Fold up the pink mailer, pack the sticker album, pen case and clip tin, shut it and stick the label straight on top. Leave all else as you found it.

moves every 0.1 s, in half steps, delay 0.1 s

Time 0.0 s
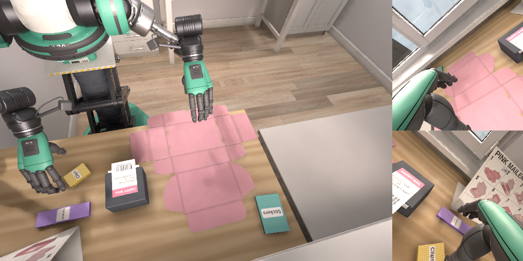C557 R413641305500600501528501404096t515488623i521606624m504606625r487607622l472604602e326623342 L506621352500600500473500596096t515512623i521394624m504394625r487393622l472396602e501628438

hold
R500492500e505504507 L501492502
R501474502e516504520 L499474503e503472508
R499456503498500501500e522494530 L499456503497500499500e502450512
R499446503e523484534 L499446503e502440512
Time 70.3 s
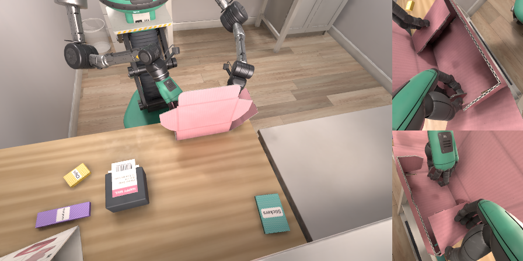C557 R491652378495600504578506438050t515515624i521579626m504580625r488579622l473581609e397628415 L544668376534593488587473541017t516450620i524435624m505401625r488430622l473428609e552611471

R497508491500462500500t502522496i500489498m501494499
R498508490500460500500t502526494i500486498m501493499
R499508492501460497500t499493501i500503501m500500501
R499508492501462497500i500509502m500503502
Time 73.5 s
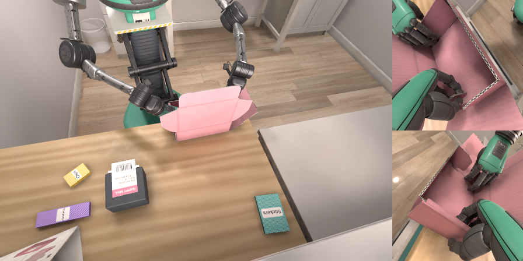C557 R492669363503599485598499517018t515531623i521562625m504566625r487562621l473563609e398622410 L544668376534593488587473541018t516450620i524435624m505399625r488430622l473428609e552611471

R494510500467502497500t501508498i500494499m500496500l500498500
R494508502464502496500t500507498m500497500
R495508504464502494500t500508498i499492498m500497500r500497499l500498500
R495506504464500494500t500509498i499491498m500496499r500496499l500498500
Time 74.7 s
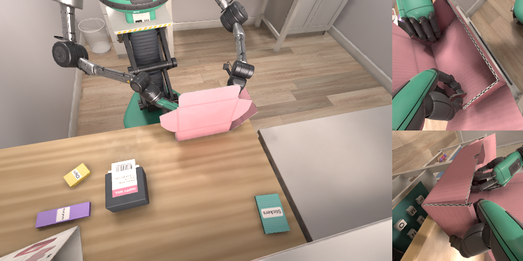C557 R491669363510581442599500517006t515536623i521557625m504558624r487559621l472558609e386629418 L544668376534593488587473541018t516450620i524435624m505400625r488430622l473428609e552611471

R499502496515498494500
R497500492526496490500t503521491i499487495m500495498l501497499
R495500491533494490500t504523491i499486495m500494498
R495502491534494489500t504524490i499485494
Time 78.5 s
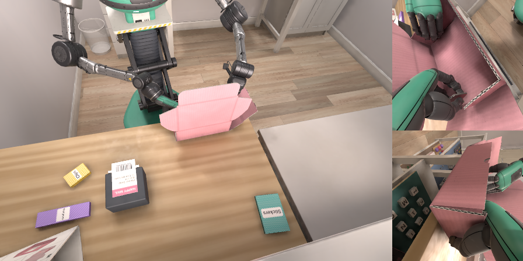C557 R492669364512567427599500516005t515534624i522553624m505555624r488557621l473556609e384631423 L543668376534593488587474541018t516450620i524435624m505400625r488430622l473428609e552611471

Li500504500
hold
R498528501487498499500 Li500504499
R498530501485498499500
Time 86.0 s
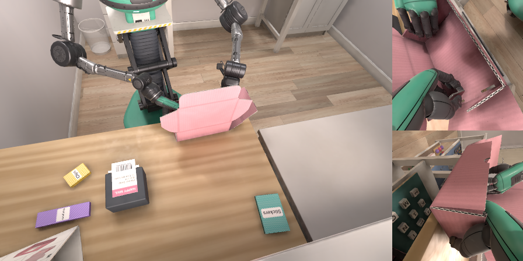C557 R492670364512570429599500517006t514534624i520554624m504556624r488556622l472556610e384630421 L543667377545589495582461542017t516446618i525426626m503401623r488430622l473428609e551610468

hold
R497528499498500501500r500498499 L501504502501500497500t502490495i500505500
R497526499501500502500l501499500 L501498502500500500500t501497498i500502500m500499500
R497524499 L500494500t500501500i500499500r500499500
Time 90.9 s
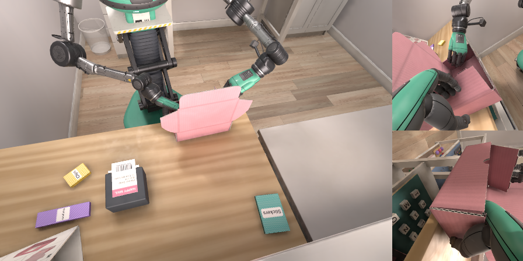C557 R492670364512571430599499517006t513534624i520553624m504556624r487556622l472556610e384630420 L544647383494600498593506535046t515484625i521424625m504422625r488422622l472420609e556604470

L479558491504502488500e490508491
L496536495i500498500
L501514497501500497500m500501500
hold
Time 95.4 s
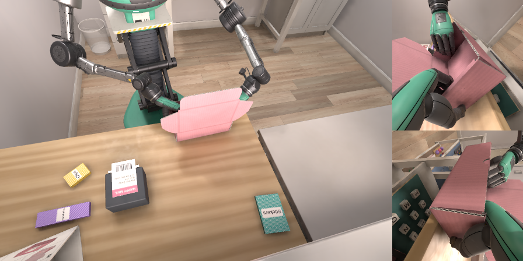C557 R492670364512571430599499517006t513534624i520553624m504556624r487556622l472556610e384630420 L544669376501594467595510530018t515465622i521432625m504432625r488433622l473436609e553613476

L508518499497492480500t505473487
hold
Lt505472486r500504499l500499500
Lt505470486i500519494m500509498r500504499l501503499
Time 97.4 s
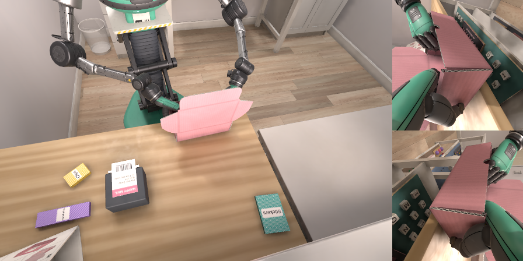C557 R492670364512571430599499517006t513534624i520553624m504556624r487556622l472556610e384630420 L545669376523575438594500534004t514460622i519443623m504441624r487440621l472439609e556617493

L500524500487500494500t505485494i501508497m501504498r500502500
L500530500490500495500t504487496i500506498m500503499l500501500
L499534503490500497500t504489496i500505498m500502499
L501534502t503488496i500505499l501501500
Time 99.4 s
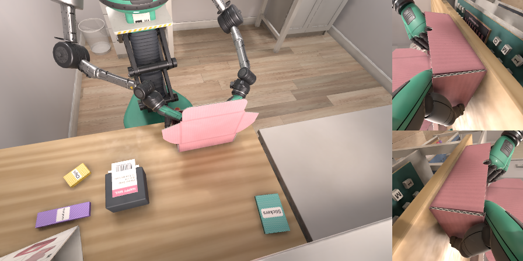C557 R495669350510571430599500513006t514534624i520554624m504556624r487556622l472556609e391626414 L549670361523570432595500532005t514462623i521442624m504441624r487440621l472441609e550619479

hold
L500502500
Ri500494497
Rt502511497i500496498r500498499l500499500 Lt502492497i500504498m500502499l500501500
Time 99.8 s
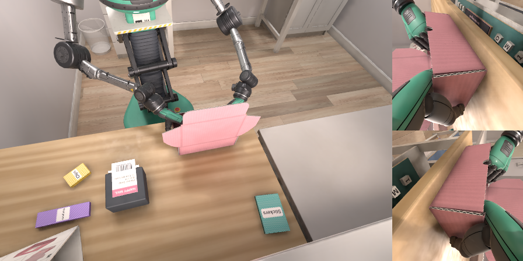C557 R495669349509571430599500513006t514534624i520554624m504556624r487556622l472556609e391626414 L549670359523570432595500532005t513462623i521442624m504441624r487440621l472441609e549619478

R500500500t500503499i500499500m500499500r500499500 L501502502t501498500i500501500m500501500r500501500
Rt500499500i500501500m500501500r500501500l500501500 L501500502t500501500i500499500m500499500r500499500l500499500
Rt500499500i500501500m500502500r500502500l500502500 Lt500501500i500499500m500498500r500498500l500499500
Rt500498500i500502500m500503500r500502500l500502500 Lt500502500i500498500m500498500r500497500l500498500
Rt500498500i500503500m500503500r500503500l500503500 Lt500502500i500497500m500497500r500497500l500497500
Rt501494500i500509500m500507500r500508500l500506500 Lt501508500i500493500m500494500r500493500l500492500
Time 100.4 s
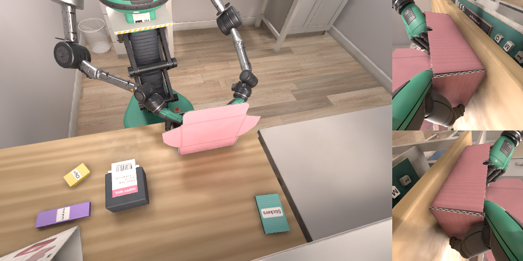C557 R495669349510571430599499513011t513532624i520556625m504558624r487558622l473558610e391626414 L549670359523570432595500532010t513464623i521440625m504438624r487437622l472439610e549619478

Rt501489500i500512501m500510501r500512500l500511500 Lt501510501i500491501m500493501r500493500l500489500
Rt502489500m500509501 Lt501509501m500494501
Rt501494501i501506501m500506501l500508500 Lt501506501
Rt501500500l500505500
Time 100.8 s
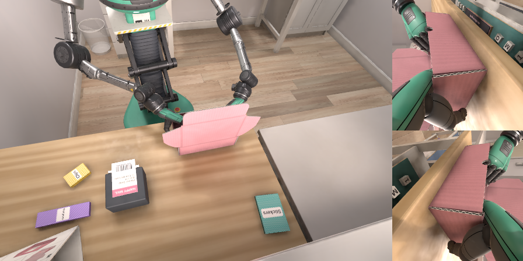C557 R495669349510571430599499513032t515521624i520568625m504568625r487570622l473569610e391626414 L549670359523569432595500532027t514474624i521431625m504431625r487430622l472428610e549619478

R500500500500500500500t500503500
Ri500501500
R500498500 L500498500t500501500
R499490503503500501500 L499492503503502501500
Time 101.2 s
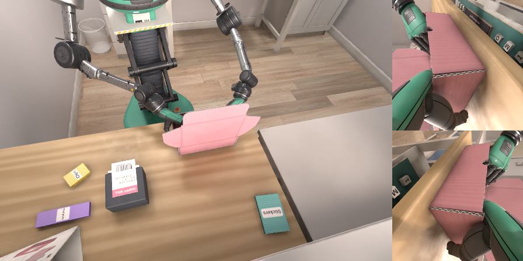C557 R495669349510571430599499513031t515523624i521570626m504570625r487571622l473572610e391626414 L549670359523570432595500532030t515476624i521431626m504431625r487430622l472427610e549619478

R494466507514498503500 L499472509512502504500
R491442512527498503500 L497454516522500507500
R494432513533502503500 L496442518529496510500
R498434511537508503500 L495444517532490512500
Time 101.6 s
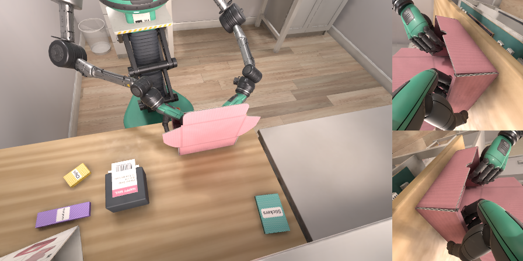C557 R494660351508581442599500513031t515523624i521570626m504570625r487571622l473572610e390621409 L548662362519579442595501532031t515476624i521431626m504431625r487430622l472427610e553614477

R502438510537514503500 L495446510532486512500
R499440509535516502500 L494448507530484512500
R482430509531510503500 L495444510528480513500e515464482
R462416507529498504500 L501438519526478514500
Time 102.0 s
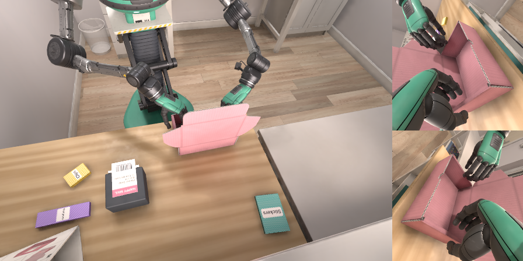C557 R492647354502593464600500504031t515523624i521570626m504570625r487571622l473572610e393616404 L547651365517592464590501544031t515476624i521431626m504431625r487430622l472427610e556607473

R445408507525488506500 L509428535522478513500
R437408508523480504500 L516420549517478513500
R433408508523476504500 L521416556515478512500
R433408508521476505500 L521416558516478513500
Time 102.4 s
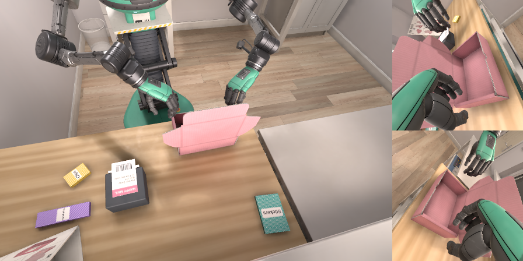C557 R480628356502598481599501517031t515523624i521570626m504570625r487571622l473572610e388608399 L550635375513597479582501558031t515476624i521431626m504431625r487430622l472427610e562600478

R433408508521478505500 L521416558516478513500
R434410507521478505500 L523416558516478513500
R440418505520478503500 L521416558516478513500
R450432503516482503500 L521418556515478512500
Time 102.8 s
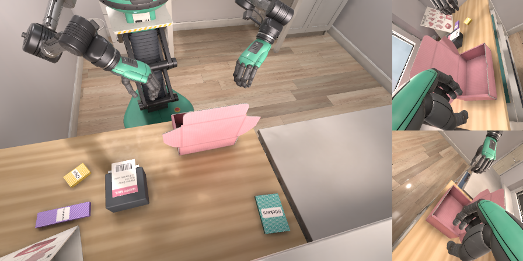C557 R466609358501600496594500533031t515523624i521570626m504570625r487571622l473572610e386599395 L554617388506599491571502571031t515476624i521431626m504431625r487430622l472427610e567594486

R471460502510490503500 L521426550514480510500
L518438542512484510500e514468520
L509464524507490506500
R500502500 L503488509
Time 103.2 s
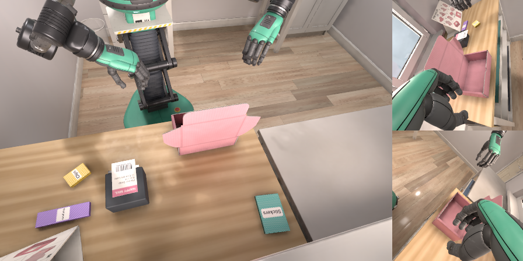C557 R463604359500600500593500537031t515523624i521570626m504570625r487571622l473572610e386597393 L558605397500600499562500579031t515476624i521431626m504431625r487430622l472427610e570588491

hold
hold
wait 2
L498500501
R499498503 L497498503
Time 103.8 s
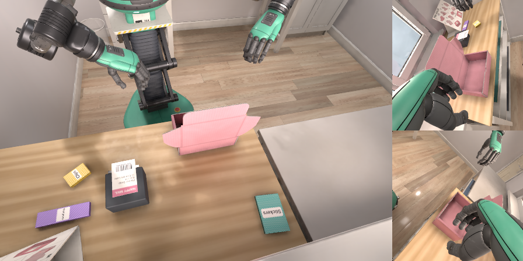C557 R462604359500600500593500537031t515523624i521570626m504570625r487571622l473572610e386597393 L558604397500600500562500579031t515476624i521431626m504431625r487430622l472427610e570587491

hold
hold
hold
hold
R500500500 B502501499
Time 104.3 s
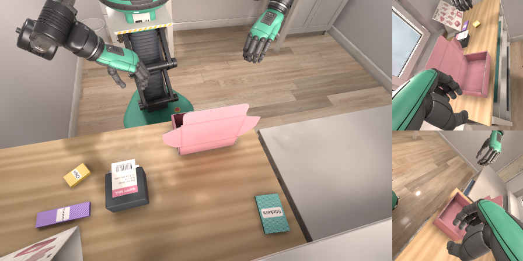C557 R462604359500600500593500537031t515523624i521570626m504570625r487571622l473572610e386597394 L557604397500600500562500579031t515476624i521431626m504431625r487430622l472427610e570587491

B507504498
B513507496
B518510494
B522513492
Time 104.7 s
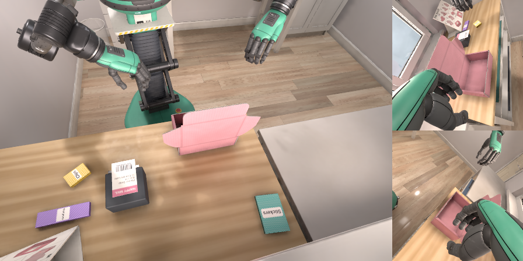C557 R465604356500600500593500536031t515523624i521570626m504570625r487571622l473572610e389597391 L560604393501600499563500578031t515476624i521431626m504431625r487430622l472427610e574587486

B527516490
B531518489
B534519488
B536520488
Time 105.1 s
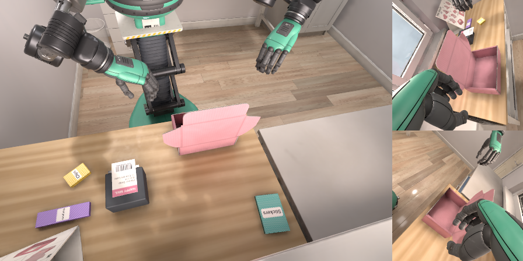C557 R472604346500600500594500533031t515523624i521570626m504570625r487571622l473572610e397597383 L569604380500600499565500576031t515476624i521431626m504431625r487430622l472427610e586587473

L501500497 B538521487
B539522486
B540522486
B539522487
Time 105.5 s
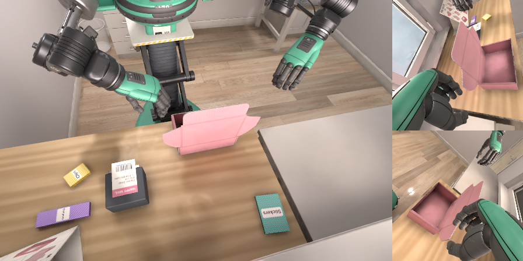C557 R481604333500600500596500529031t515523624i521570626m504570625r487571622l473572610e408597373 L579604363500600499568500573031t515476624i521431626m504431625r487430622l472427610e599587455

B538522487
B535520487
B533518489
B529517490
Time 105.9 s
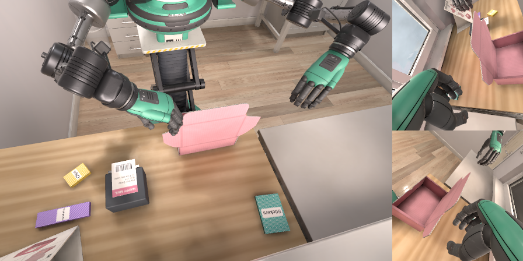C557 R489604320500600500597500526031t515523624i521570626m504570625r487571622l473572610e417597364 L588604347500600500571500571031t515476624i521431626m504431625r487430622l472427610e611587438

B525515491
B521512492
L497498503500500500500 B516509495
B511506497
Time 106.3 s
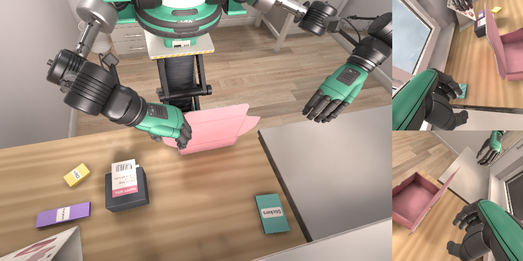C557 R494604312500600500597500523031t515523624i521570626m504570625r487571622l473572610e423597358 L593604337500600500572500569031t515476624i521431626m504431625r487430622l472427610e619587428

hold
hold
L498496505
hold
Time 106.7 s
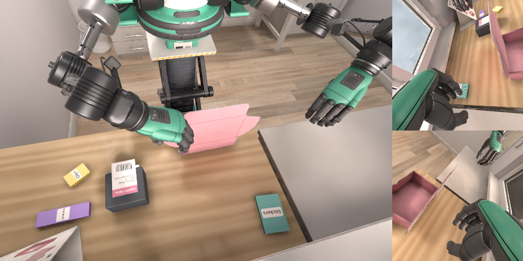C557 R494604312500600500597500523031t515523624i521570626m504570625r487571622l473572610e423597357 L593604336500600500572500569031t515476624i521431626m504431625r487430622l472427610e619587427

L502500499
hold
hold
hold
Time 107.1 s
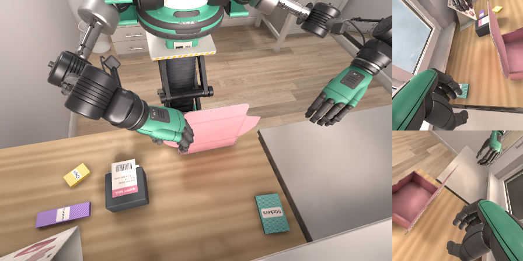C557 R494604312500600500597500523031t515523624i521570626m504570625r487571622l473572610e423597357 L593604336500600500572500569031t515476624i521431626m504431625r487430622l472427610e619587427

hold
R500506500 L500506500e499510498
R500520500e505526496 L500520500e497530492
R501536497e506546493 L499538498e498552490
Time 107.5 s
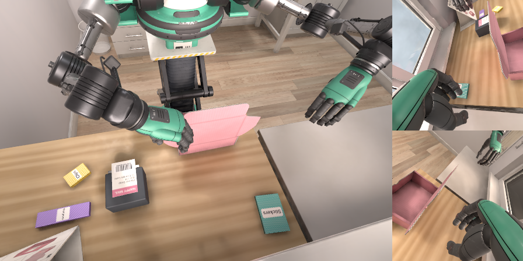C557 R494606312500600500597500523031t515523624i521570626m504570625r487571622l473572610e423599357 L593606336500600500572500569031t515476624i521431626m504431625r487430622l472427610e619590426

R501548497503500501500e505558492 L501548497502500499500e498564488
R501558497e504564492 L501558497e499568492
R500554500e502562493 L500552500e502562493
R501544502e501558491 L500544500e504556494
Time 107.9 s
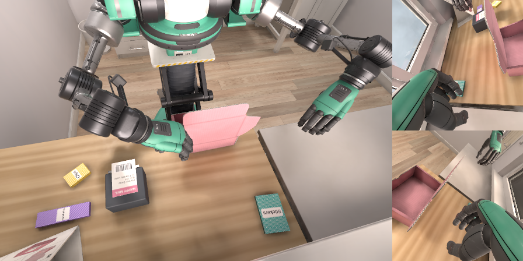C557 R494618311500600501597500523031t515523624i521570626m504570625r487571622l473572610e424612355 L593618335500600501572499569031t515476624i521431626m504431625r487430622l472427610e619604425

R498538501e500554489 L501540502e504552492
R500538500e500552487 L501540502501500502500e504552492
R500540500e500554487 L500540500e504554494
R500542500e500556487 L500540500500500500500e505554492
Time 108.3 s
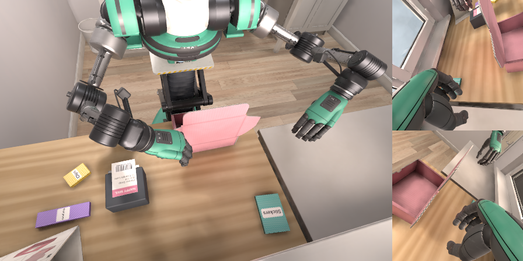C557 R494627311500600501597500523031t515523624i521570626m504570625r487571622l473572610e424624353 L593627335500600501572500569031t515476624i521431626m504431625r487430622l472427610e620615423

R500540500e499554485 L500538500e505554492
R499536503e499554485 L499538503e505554492
R499530503e501552485 L499532503e505554490
R499520503e503546480 L499520503e505550485
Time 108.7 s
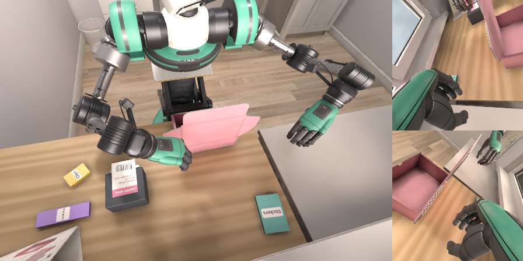C557 R494635311500600501597500523031t515523624i521570626m504570625r487571622l473572610e424635350 L593635336500600501572500569031t515476624i521431626m504431625r487430622l472427610e621627422

R501504504497500499500 L501502502497500499500e502530489
R501496502
R499492503
hold
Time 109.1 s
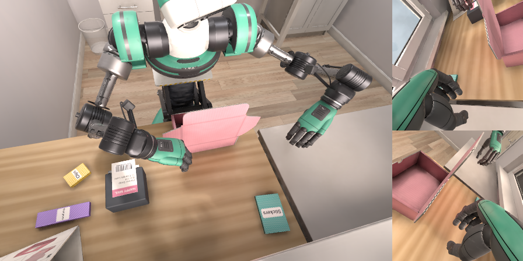C557 R494635312500600499597500523031t515523624i521570626m504570625r487571622l473572610e424638348 L593635336501600499572500569031t515476624i521431626m504431625r487430622l472427610e622631420

hold
L489514470495510498500t500502500i500498500m500497500r501498500l500498500
L480524441488520496500t500508500i500492500m500492500r501492500l500493500
L474532422485528493500t500513500i500487500m500487500r500487500l500487500
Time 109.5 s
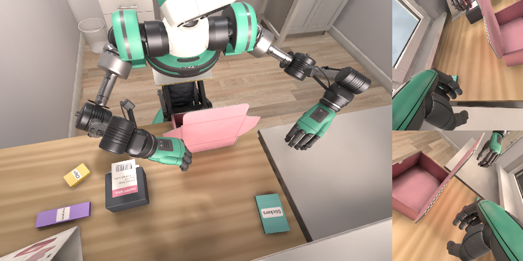C557 R494635312500600499597500523031t515523624i521570626m504570625r487571622l473572610e424638348 L591638330502600495577502564035t515478624i521428626m504428625r488428622l472425610e619632415

L472534417482530492500t500517500i500483500m500484500r500483500l501487500
L470536413479530491500t500518500i500482500m500482500r500483500l501487498
L472536412479530491500t500519500i500482500m500482500r500482500l501488496
L471536410479532491500t501518499i500486500m500482500r500482500l500486494
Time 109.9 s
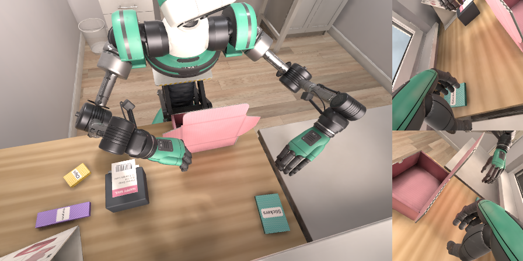C557 R494635312500600499597500523031t515523624i521570626m504570625r487571622l473572610e424638348 L586645311505598482589503545078t514499625i521406626m504407626r488406622l473408608e612635401

L472536412478532491500t501513498i500491499m500487499l499490495
L472538412478532491500i500493499m500493500r500493499l499493496
L472536412479530491500m500497500l499495497
L475532420482528492500t500501500r500499500
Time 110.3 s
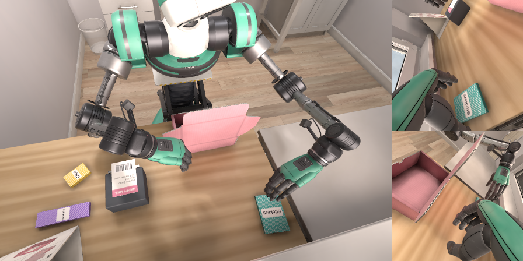C557 R494635312500600499597500523031t515523624i521570626m504570625r487571622l473572610e424638348 L580653292506594466597502522096t515512623i521394624m504394625r487394621l473400605e602634388

L479528431483524494500
L487518460488514496500
hold
L500500500
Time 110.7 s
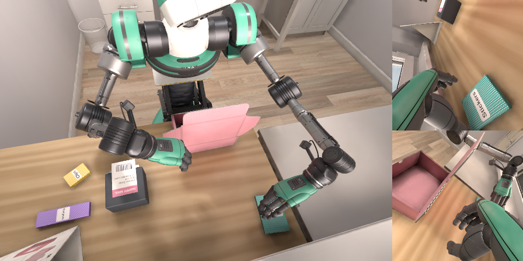C557 R494635312500600500597500523031t515523624i521570626m504570625r487571622l473572610e424638348 L577657282504591459599500511096t515512623i521395625m504393626r487393622l473398604e595632381

hold
L500504500i500499500m500501500
L502522495
L502542493500498500500l499498499
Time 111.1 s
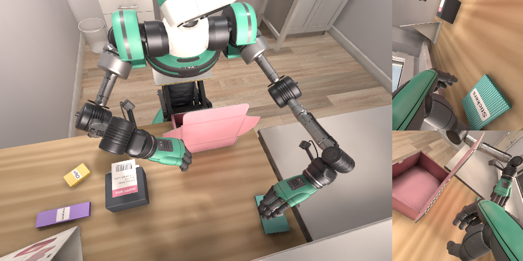C557 R494635312500600500597500523031t515523624i521570626m504570625r487571622l473572610e424638348 L577659282504591458599500511096t515512623i521395624m504394626r487393622l473398604e595632381

L502552493
L500550496
L502546499
L500540500
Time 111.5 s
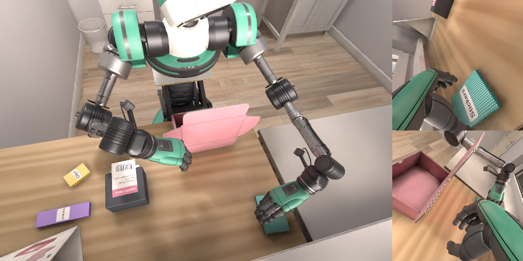C557 R494635312500600500597500523031t515523624i521570626m504570625r487571622l473572610e424638348 L577669281505591459599500512096t515512623i521394624m504394626r487393622l472397603e594636382

L500522500
L498508501
hold
hold
Lt500498501i500506501m500502500r500503500l500502501
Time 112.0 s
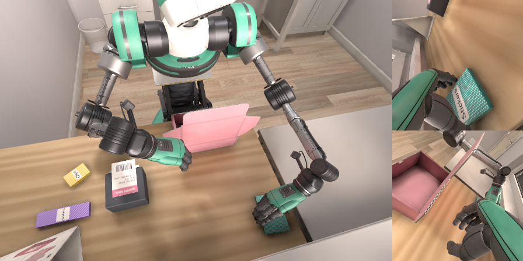C557 R494635312500600499597500523031t515523624i521570626m504570625r487571622l473572610e424638348 L577672281505591458599500512096t515512623i521394624m504394626r487393622l472397603e593637382

Lt500495501i500509501m500504500r500505500l500504502
Lm500504500l500504502
Lt500493501i500508501m500504500r500504500l500505502
Li501508501m500505500r500504500l500505502
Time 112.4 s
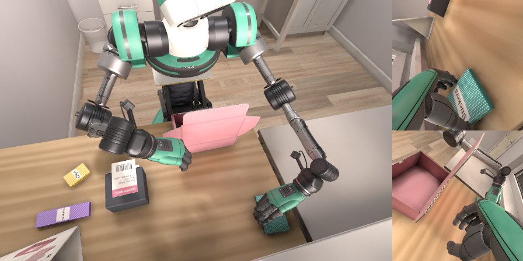C557 R494635312500600500597500523031t515523624i521570626m504570625r487571622l473572610e424638348 L577672281504591458599501512093t515507624i520400625m504398625r488398622l473404607e593637382

Li501508501r500504500l500505502
Lm500505500r500504500l499506501
Li501507501m500505500r500504500l499505501
Lt499499499i501507501m500505500r500504500l499503500
